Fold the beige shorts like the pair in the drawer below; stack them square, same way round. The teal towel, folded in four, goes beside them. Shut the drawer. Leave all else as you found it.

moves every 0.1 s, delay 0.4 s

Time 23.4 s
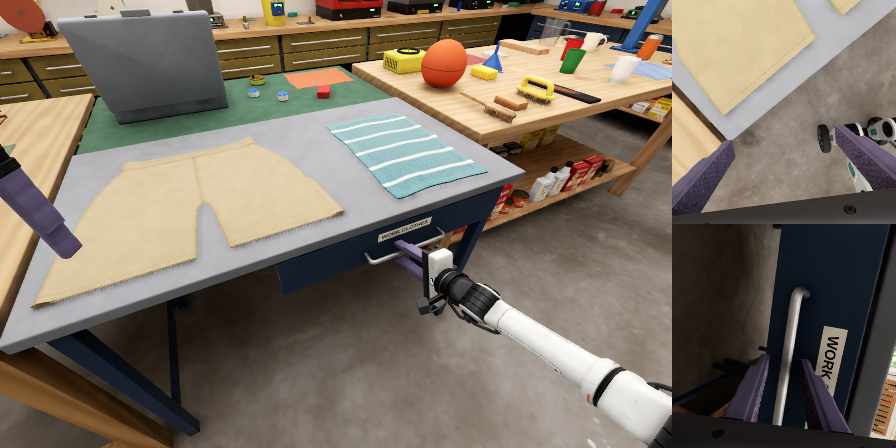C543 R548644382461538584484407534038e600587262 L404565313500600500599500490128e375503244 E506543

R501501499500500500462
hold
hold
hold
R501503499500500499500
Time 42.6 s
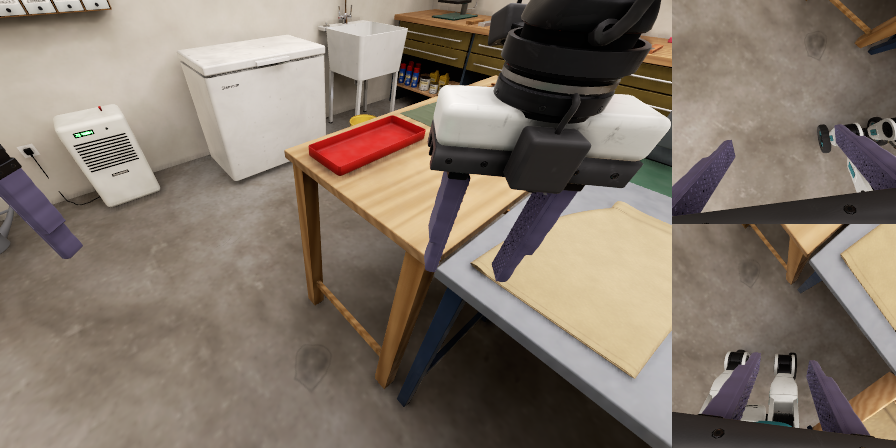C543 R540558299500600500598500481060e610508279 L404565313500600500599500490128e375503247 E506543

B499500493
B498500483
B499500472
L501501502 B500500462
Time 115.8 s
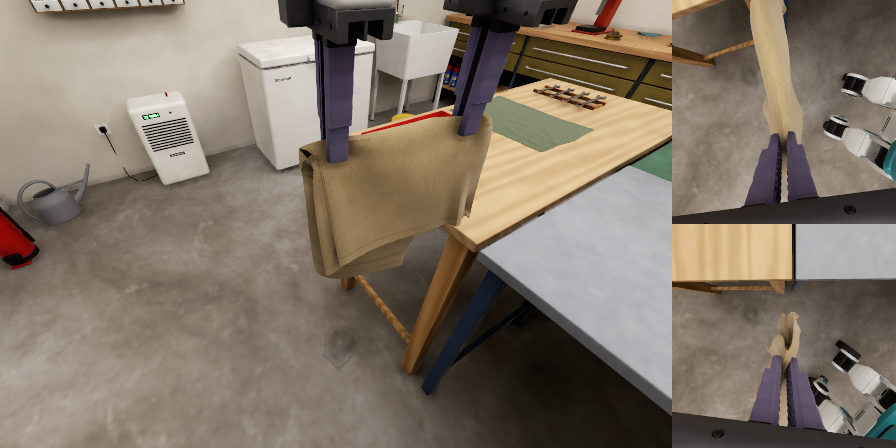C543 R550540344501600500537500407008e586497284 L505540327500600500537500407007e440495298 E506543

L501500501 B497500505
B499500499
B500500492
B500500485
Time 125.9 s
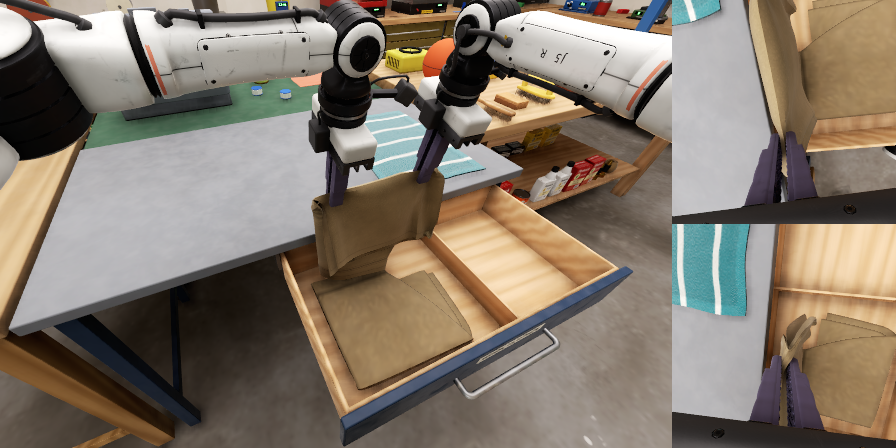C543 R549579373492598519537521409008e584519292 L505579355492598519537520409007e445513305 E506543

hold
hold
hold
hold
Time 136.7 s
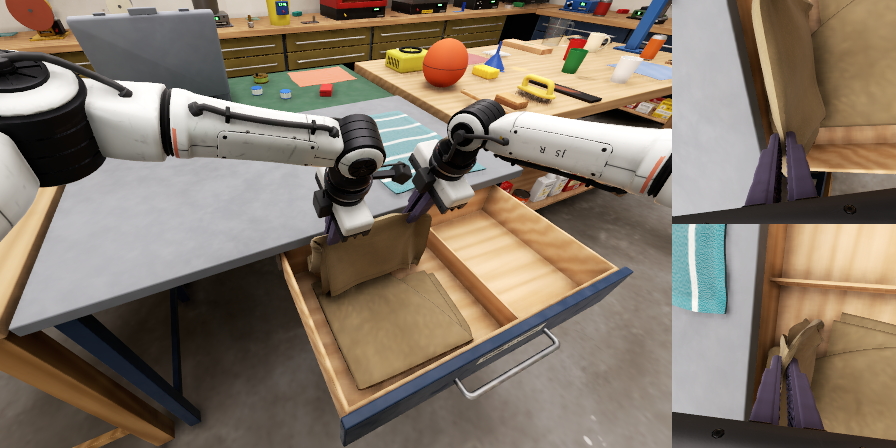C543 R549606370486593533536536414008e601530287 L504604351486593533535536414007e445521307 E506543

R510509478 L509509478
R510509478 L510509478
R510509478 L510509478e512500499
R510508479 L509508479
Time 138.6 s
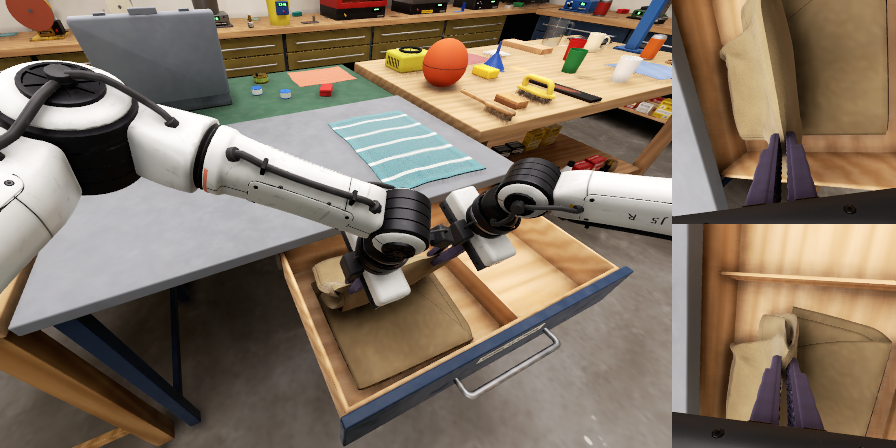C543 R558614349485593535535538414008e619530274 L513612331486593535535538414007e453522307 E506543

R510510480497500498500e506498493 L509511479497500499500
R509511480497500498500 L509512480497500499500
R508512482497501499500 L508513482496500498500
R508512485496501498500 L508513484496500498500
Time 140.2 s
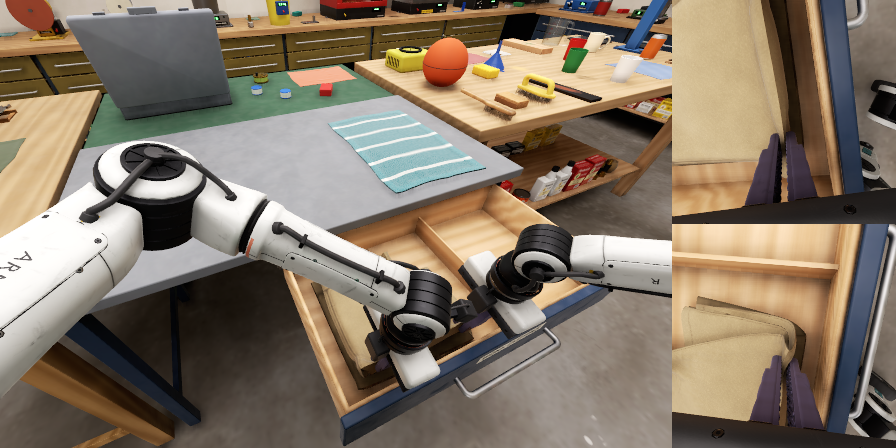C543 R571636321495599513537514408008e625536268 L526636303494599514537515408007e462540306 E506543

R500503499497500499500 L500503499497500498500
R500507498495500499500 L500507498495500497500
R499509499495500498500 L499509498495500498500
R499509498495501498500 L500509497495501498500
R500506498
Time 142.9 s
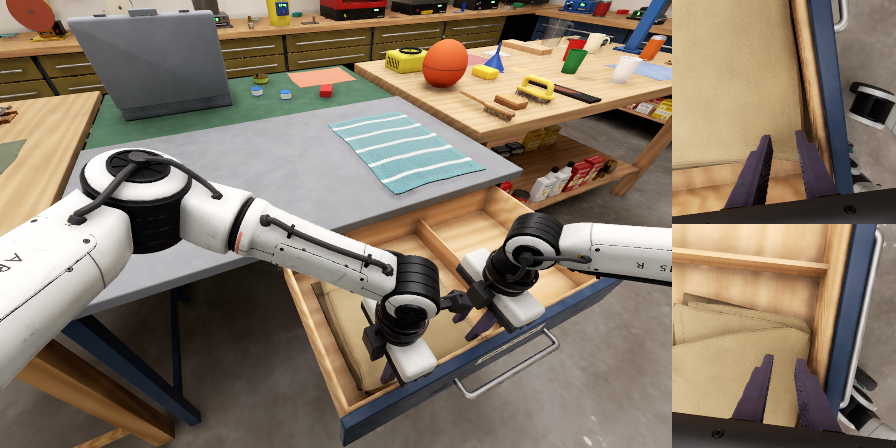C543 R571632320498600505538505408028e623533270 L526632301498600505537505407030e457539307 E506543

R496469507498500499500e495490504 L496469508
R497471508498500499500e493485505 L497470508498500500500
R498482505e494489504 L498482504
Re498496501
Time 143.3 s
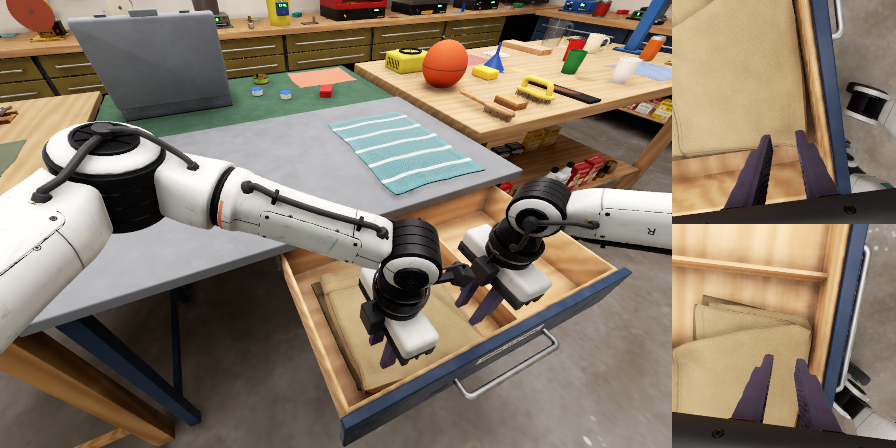C543 R569619323499600502538502408028e621529271 L525619305499600502537502407030e453533308 E506543

hold
hold
R493491499503505500536 L486491507503504500534
R486481497506509501500 L472481514506508500500
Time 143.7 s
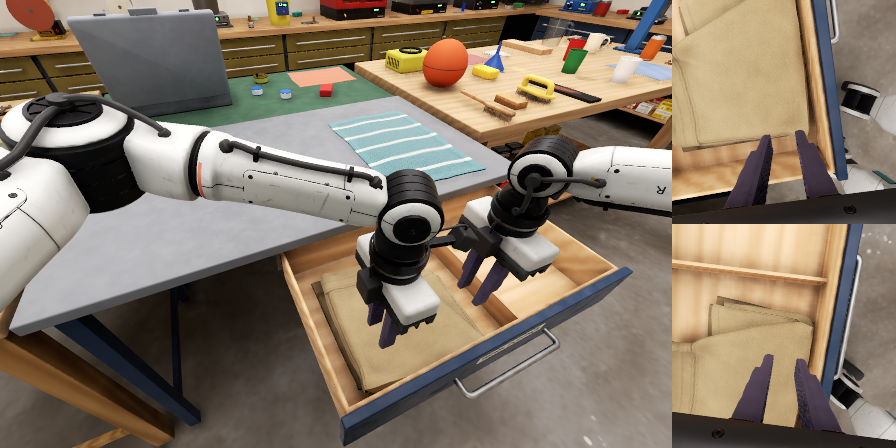C543 R568610325500600500538500407028e619524273 L524610307500600500537500407030e450528308 E506543

R482476496508510501500 L467477516508510501500
R483478496507510501500 L468478515508511502500
R484479497507511501500 L468478515507511502500e468483494
R483478497507511502500 L468478515507510501500e466481491
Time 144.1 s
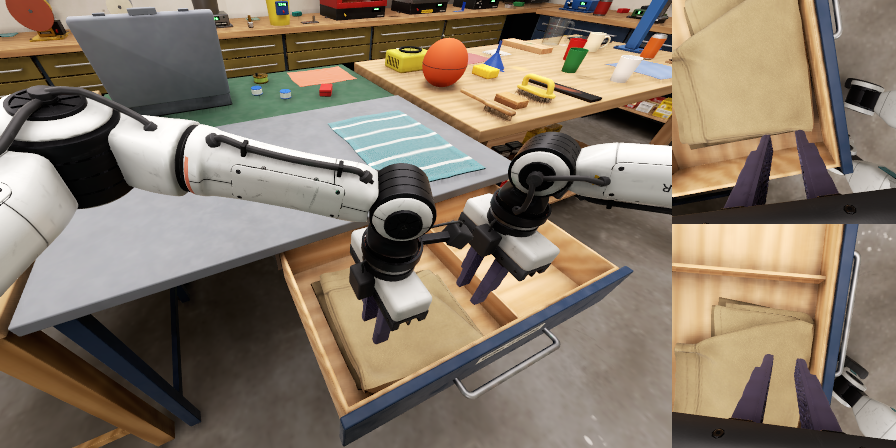C543 R565606324500600505532505405028e619522272 L518606310500600505532505405030e444525307 E506543

R483477497507510502500 L468478515507510501500
R484478496507510501500 L469478515507510502500
R484478497507510501500 L469478515508510502500
R484478497507510501500 L469478514508509501500
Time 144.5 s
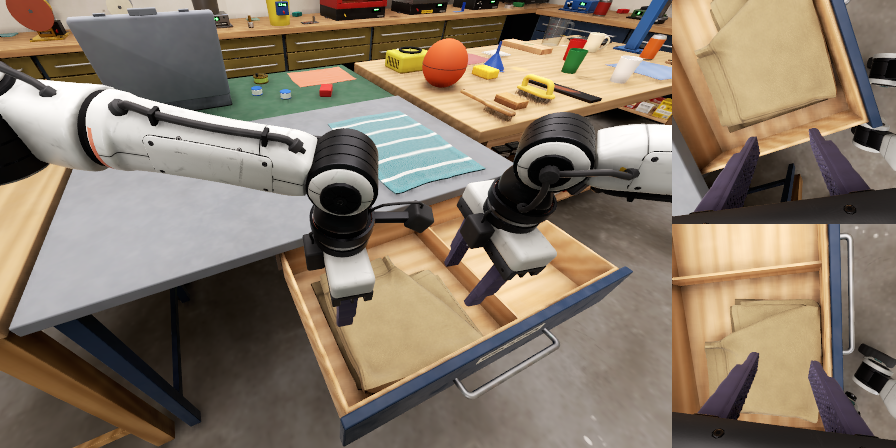C543 R558596323499599517515517403064e619517271 L503596316500599517515517403064e429518305 E506543

R486480497506509501500 L472480513506508501500
R487483497505508501500e493496505 L476483512505508501500
R490487498504507500500e496517511 L481487510505506501500
R495493499502504500500e500522509 L490492505503503501500
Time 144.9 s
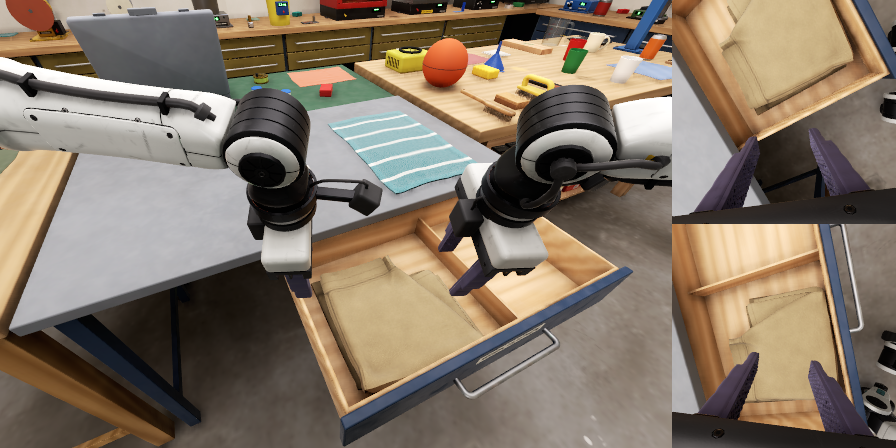C543 R550586322501596528500528404064e617511271 L489586323502596528500528404064e414513298 E506543

Re500509503
hold
hold
B500500499
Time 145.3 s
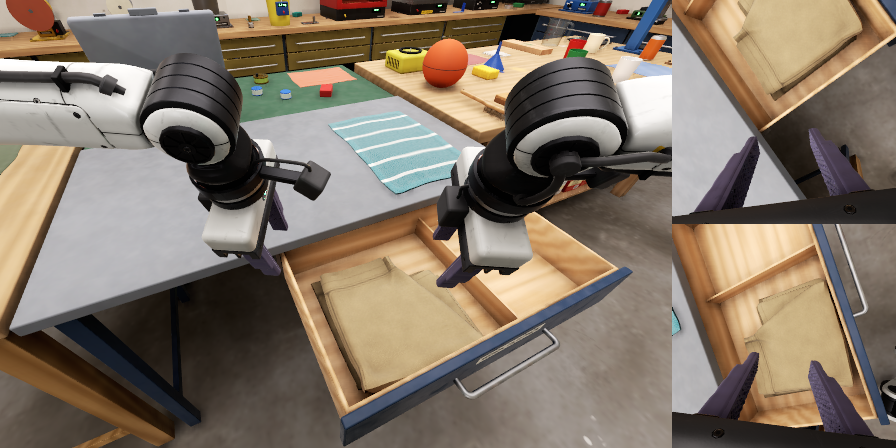C543 R546580321504594533490534406064e615515274 L482580327504594534491535407064e405512293 E506543

B500500495
B500500487
B500500478
Re502504500 B500500469
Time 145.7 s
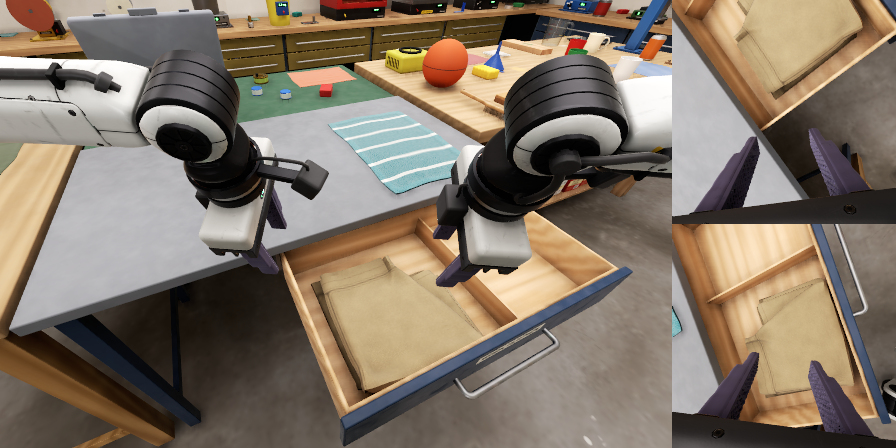C543 R546580321504594533490534406064e615515274 L482580327504594534491534407064e405512293 E506543

R501500499 B500500461
B500500454
L501500500 B500500448
B500500442
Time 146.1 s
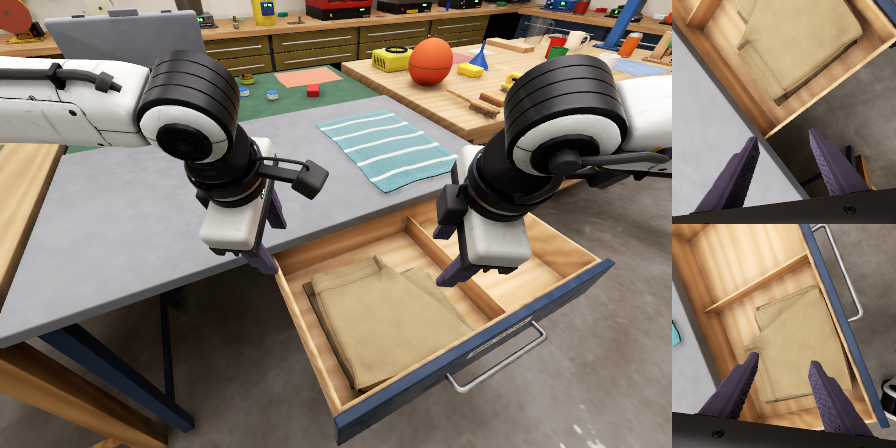C543 R546580321504594533490534406064e615516274 L482580327504594534491534407064e405512293 E506543

B500500436
R501500500 B500500431
Re502504500 B500500427
B500500424
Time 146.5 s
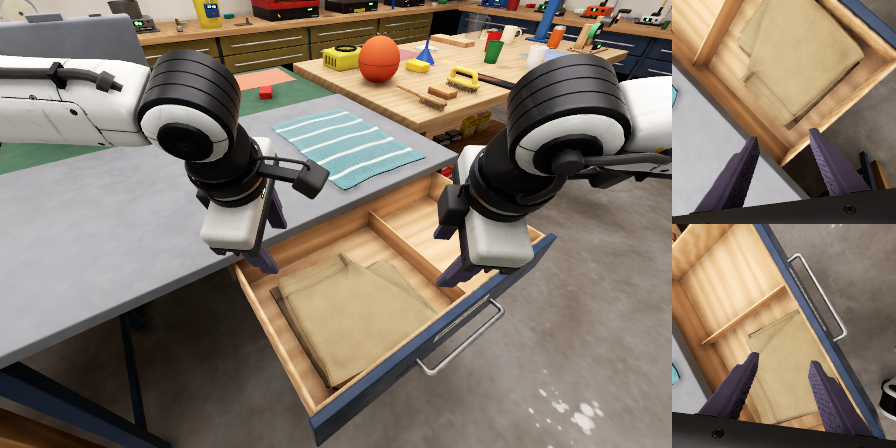C543 R546580320504594533490534406064e615516274 L482580327504594534491534407064e405512293 E506543

L501500500500501500500 B500500422
R500500500 B500500421
L500500500 B500500420
B500500421
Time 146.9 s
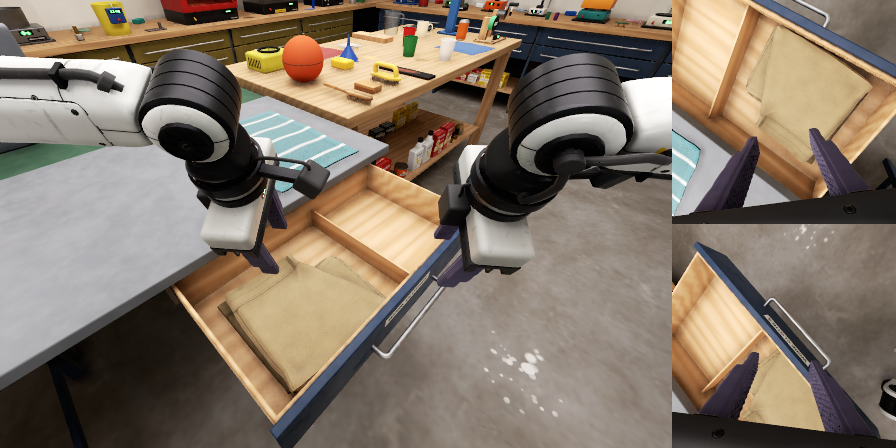C543 R547580320504594533490533406064e616517274 L482580327504594534491534406064e405512293 E506543

B500500422
B500500424
B500500427
B500500431
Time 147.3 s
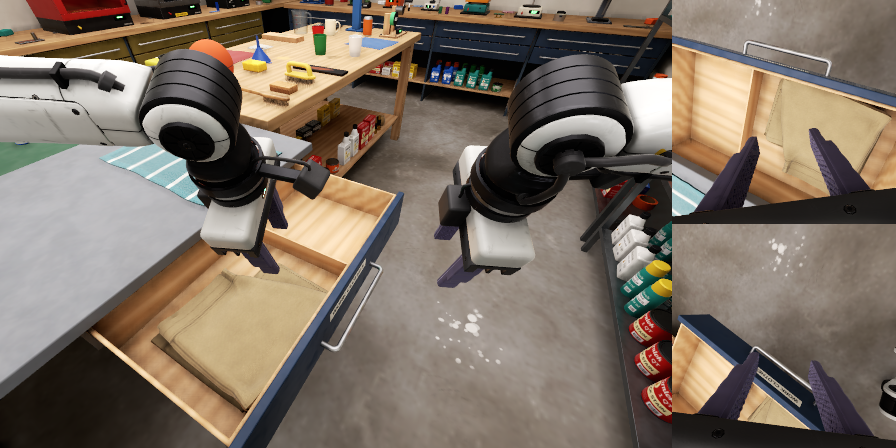C543 R547580320504594533490534406064e616517274 L482580327504594534490534407064e405512293 E506543

B500500436
B500500442
B500500448
R499500500 L499500500 B500500454
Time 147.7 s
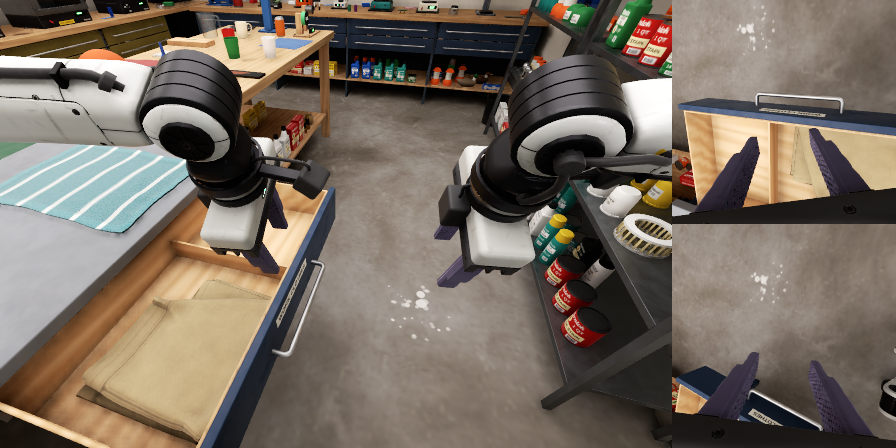C543 R547580320503594533490534406064e616517274 L482580327504594534490534407064e405512293 E506543

B500500462
B500500470
B500500478
L499500500500499500500 B500500486
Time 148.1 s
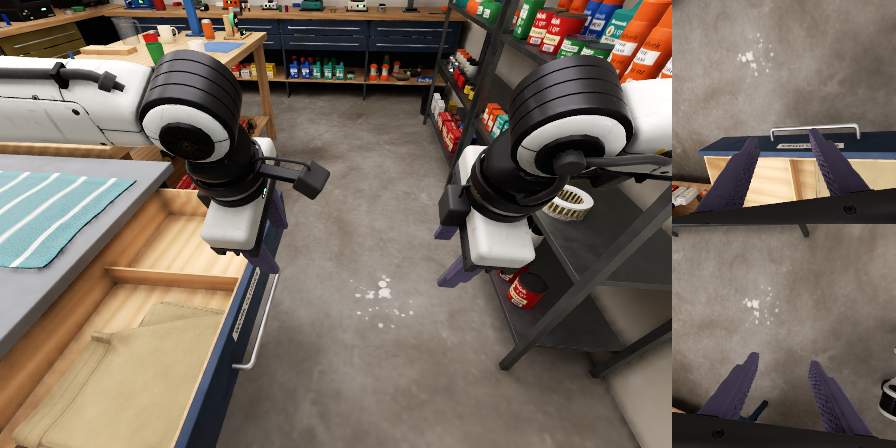C543 R546580320503594533490534406064e615517274 L482580327504594534490534407064e405512293 E506543

R499500501e500491498 B500500494
Re499493499
hold
hold
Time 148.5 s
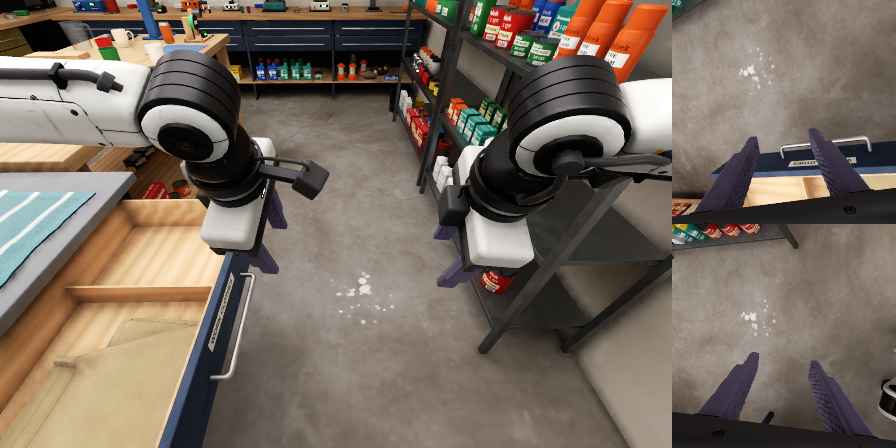C543 R546580320504594533490534406064e615517275 L481580327503594534491534406064e405512293 E506543

hold
hold
hold
B503500500
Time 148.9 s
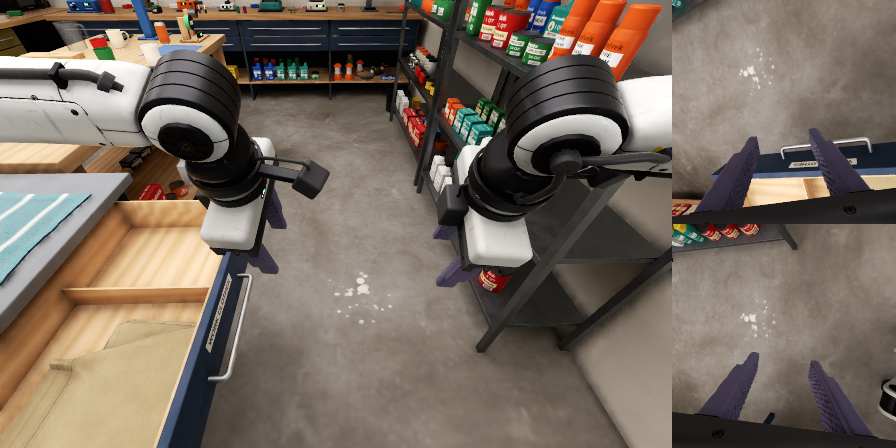C543 R546580321504594533490534406064e615515274 L481580327503594534491534406064e405512293 E506543

B509500500
B516500500
B523500500
B529500500
B535500501
B541500501
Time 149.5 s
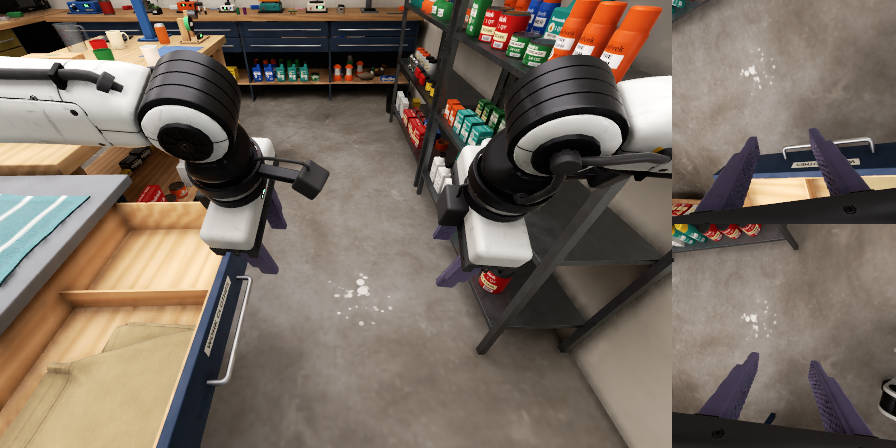C543 R546580321504594534490534406064e615515275 L481580327503594534491534407064e405512294 E506543

B547500500
B552500500
B556500500
B559500501
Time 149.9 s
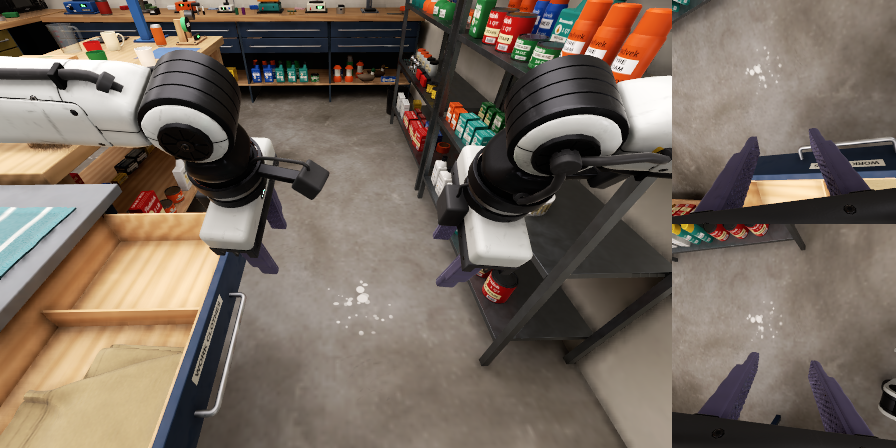C543 R546580321504594534490534406064e615515275 L481580327503594534491534407064e405512294 E506543

B563500501
B566500500
B568500500
B569500501
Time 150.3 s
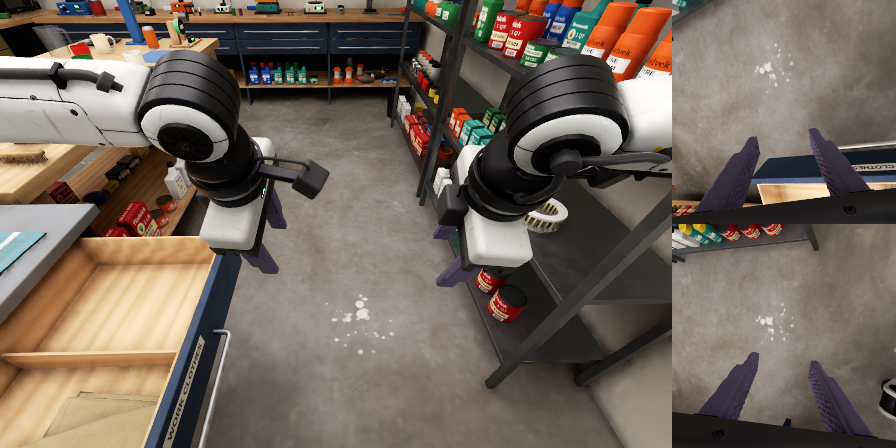C543 R546580321504594533490534406064e615515274 L481580327503594534491534406064e405512293 E506543

B570500501
B570500500
B570500500
B569500501
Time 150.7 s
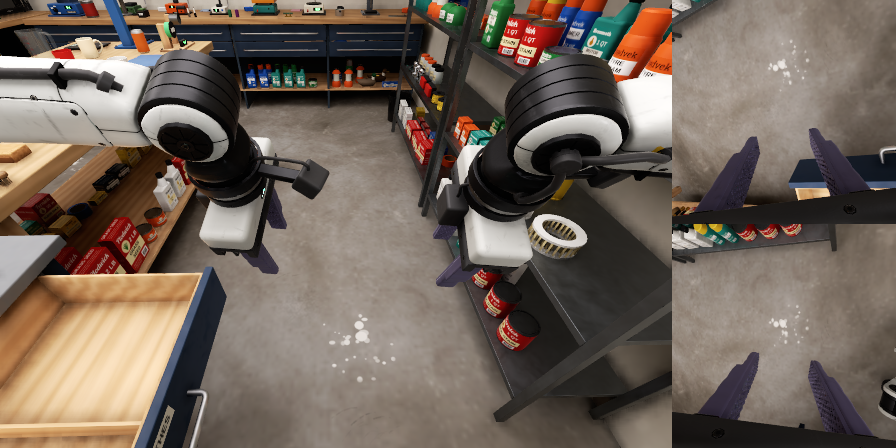C543 R546580321504594533490534406064e615515274 L481580327503594534491534406064e405512293 E506543

B567500501
B564500501
B561500500
B558500500
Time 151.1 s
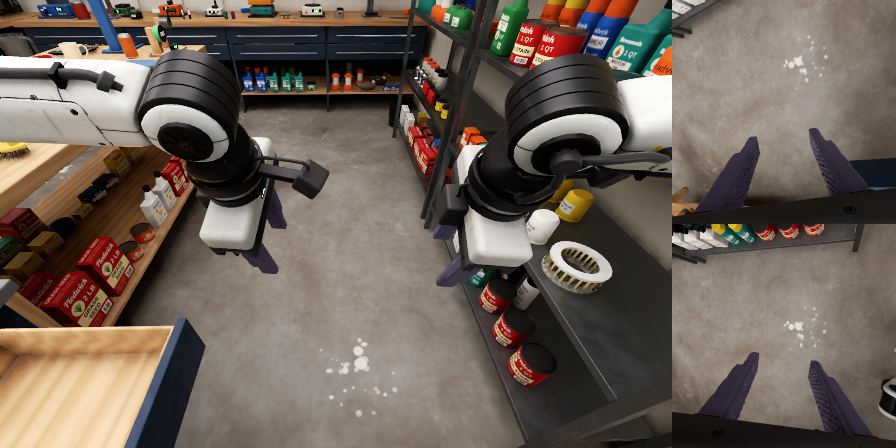C543 R546580321504594533490533406064e615515274 L481580327503594534491534406064e405512293 E506543

B554500500
B549500501
B543500501
B538500500
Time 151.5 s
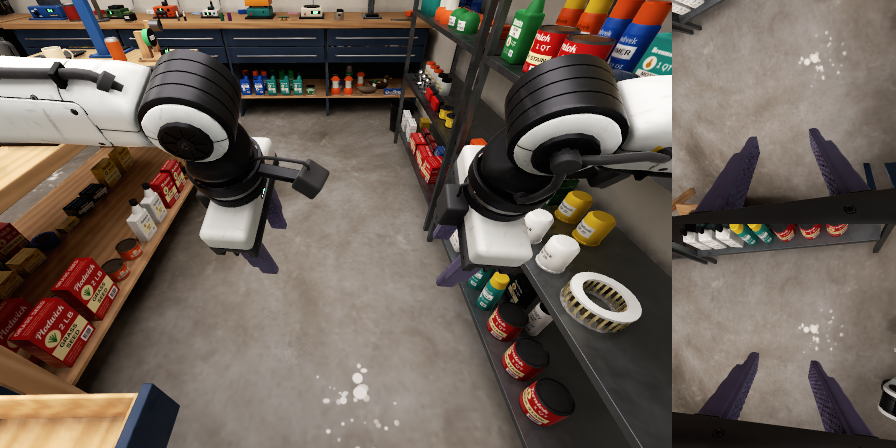C543 R546580321504594533490533406064e615515274 L481580327503594534491534406064e405512293 E506543

B532500500
B526500500
B519500500
B513500500
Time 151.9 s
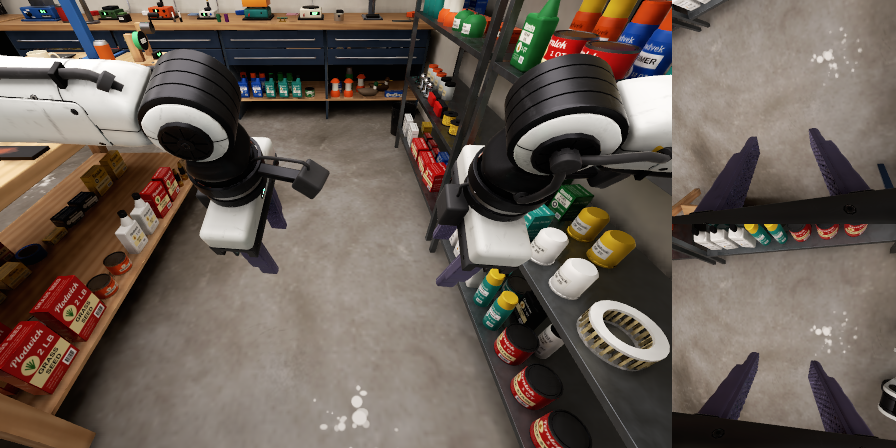C543 R546580321504594533490533406064e615515274 L481580327503594534491534406064e405512293 E506543

hold
B501500502
B500500507
B500500514
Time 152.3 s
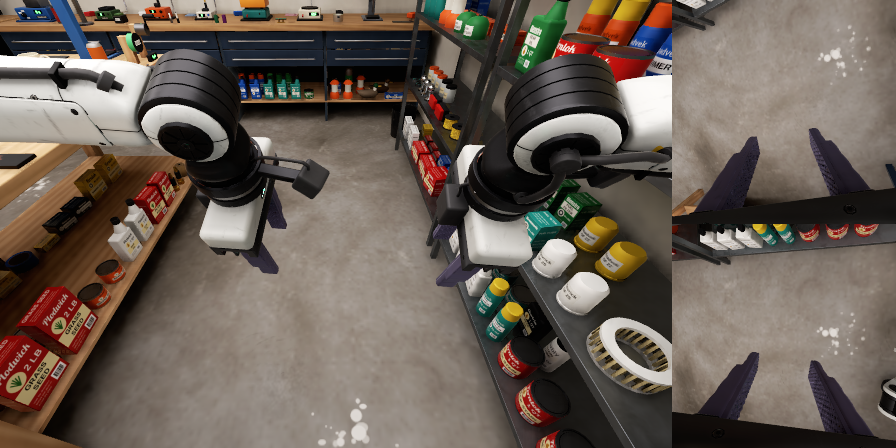C543 R546580321504594533490533406064e615515274 L481580327503594534491534406064e405512293 E506543

B500500520
B500500526
B500500532
R499500500 L499500500 B501500538
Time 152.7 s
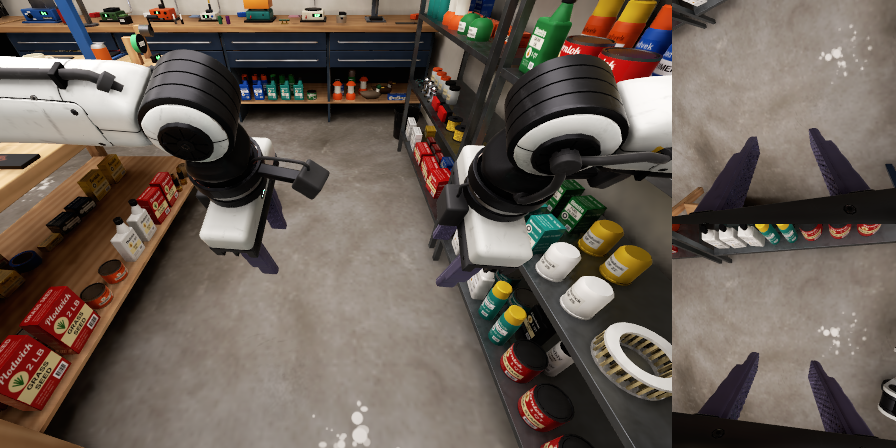C543 R546580321504594533490534406064e615515274 L481580327503594534491534406064e405512293 E506543

B501500544
B500500549
B500500554
B500500559
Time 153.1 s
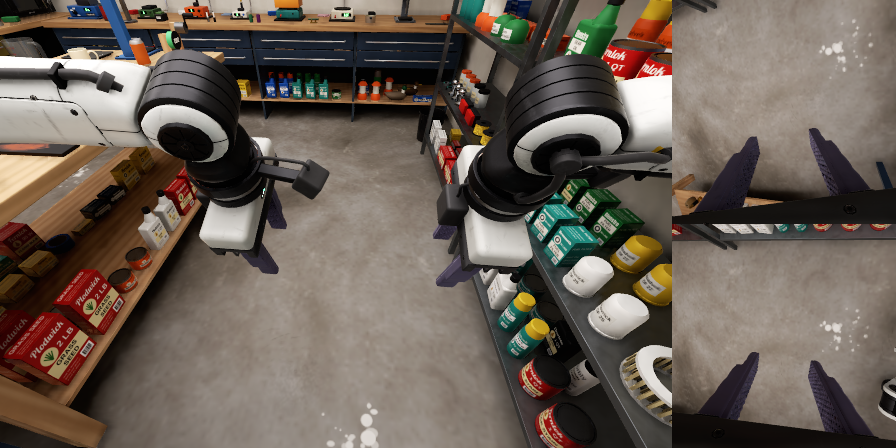C543 R546580321504594533490534406064e615515275 L481580327503594534491534406064e405512293 E506543

R499500501 B500500563
L499500500 B500500567
B500500571
B500500574
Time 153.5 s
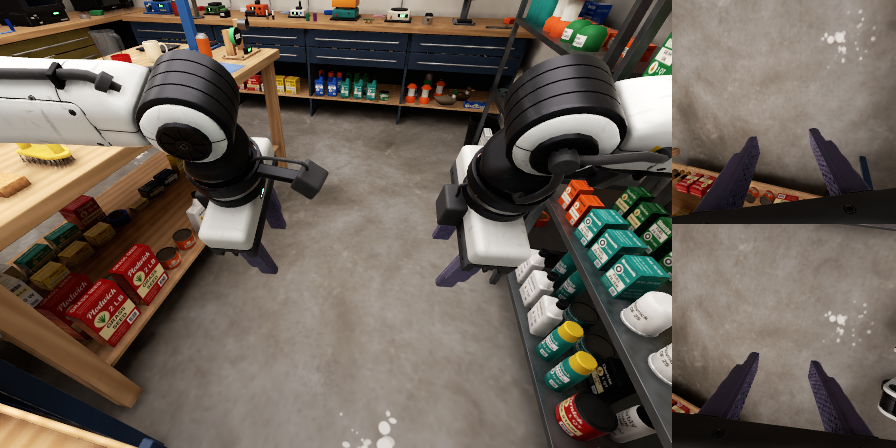C543 R546580321504594533490533406064e615515275 L481580327503594534491534406064e405512293 E506543

B500500576
B500500579
B500500581
B500500582
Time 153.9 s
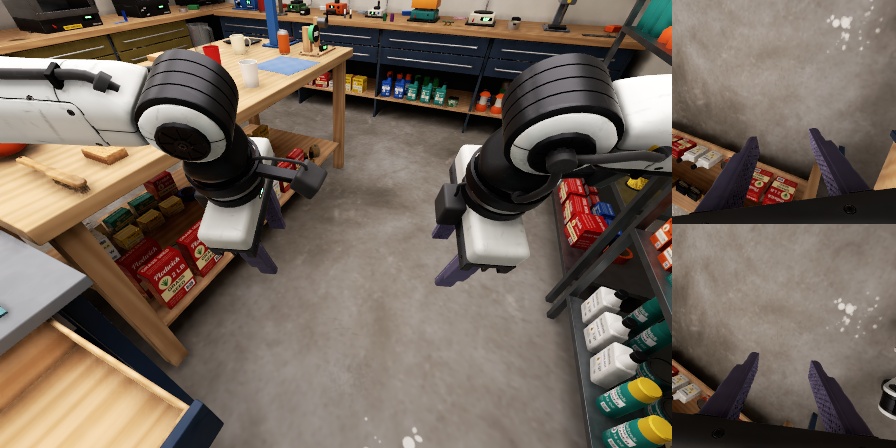C543 R546580321504594533490533406064e615515275 L481580327504594534491534406064e404512293 E506543

B500500582
B500500582
B500500582
B500500582
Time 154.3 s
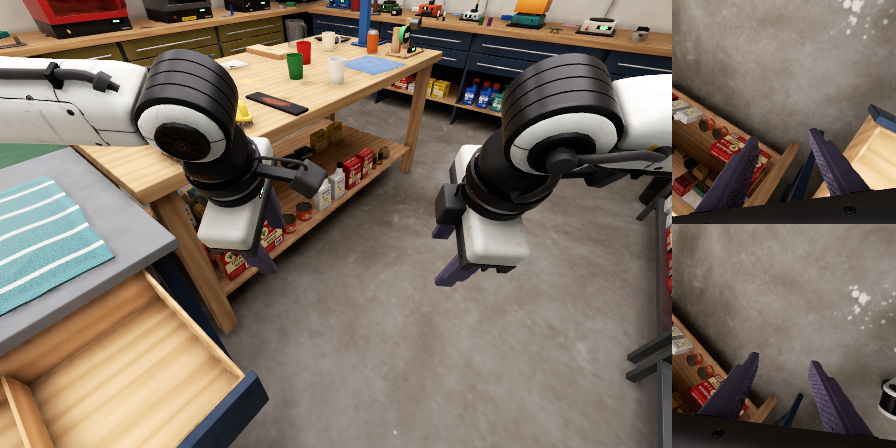C543 R546580321504594533490533406064e615515275 L481580327504594534491534406064e404512293 E506543

B500500581
B500500579
B500500576
B500500573
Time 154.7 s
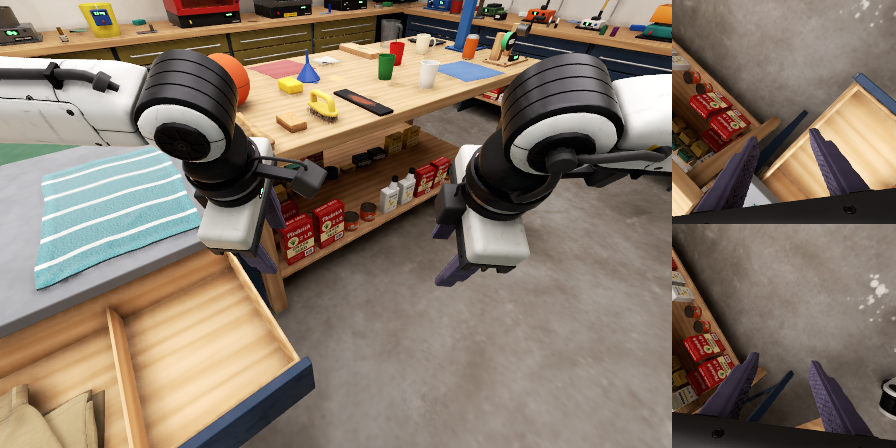C543 R546580321504594533490533406064e615515275 L481580327504594534491534406064e404512293 E506543

B500500571
B500500567
B500500563
B500500559
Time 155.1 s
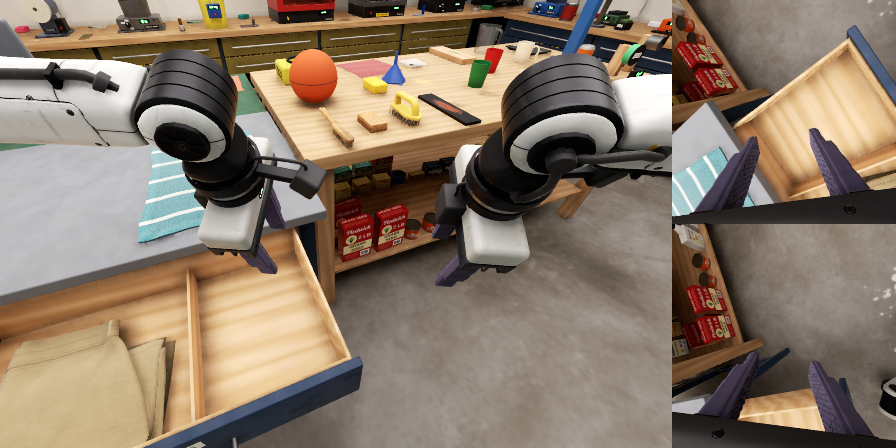C543 R546580321504594533490533406064e615515275 L481580327504594534491534406064e404512293 E506543

B500500554
B500500549
R501500500 B500500544
L501500500 B500500538
